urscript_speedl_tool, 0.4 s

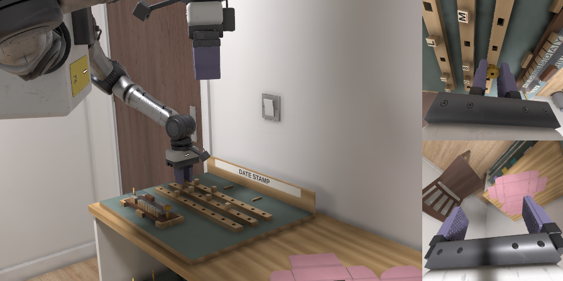R -12 112 875, 0 100 0, -5 0 100, 94. L -110 568 1640, 0 100 0, -80 0 -59, 21. Base. Camera 1513, -1 26 97, 100 4 0

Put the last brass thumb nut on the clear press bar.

speedl(in_tool([0.000, 0.000, 0.000, 0.00, 0.00, 0.00]), a=5) # right
rq_move(0) # right
speedl(in_tool([-0.134, 0.145, -0.001, 0.00, 0.00, 0.00]), a=5) # left
rq_move(255) # left
set_base([0.000, 0.000, 0.000])
